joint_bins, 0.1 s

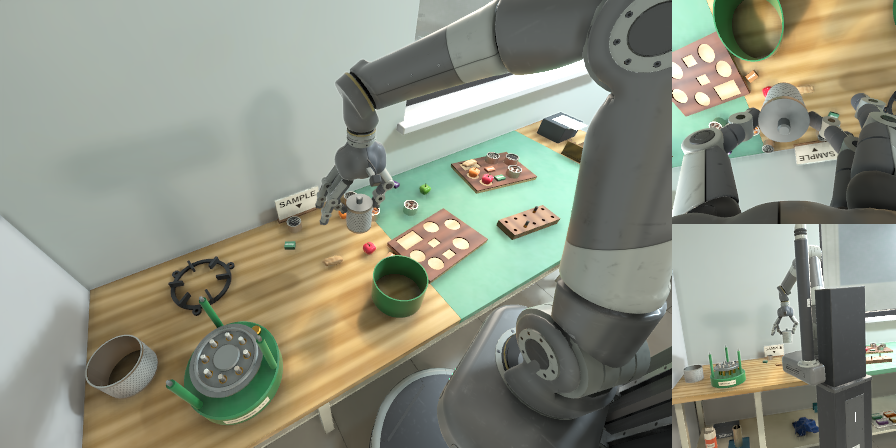R joints 34 14 26 107 -26 71 -80, 532 -93 253, 0 1 -100, 57 82 0, 59, tips 0 -43 175, 30 96 176, 0 40 178, -30 96 176. Torso joints 735. Camera 184 353 767, 48 -50 -72, -74 -67 -4

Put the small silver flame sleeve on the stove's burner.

119 132 130 123 125 130 139 75 128 128 128 128 128 128 128 128 128 128 128 128 128
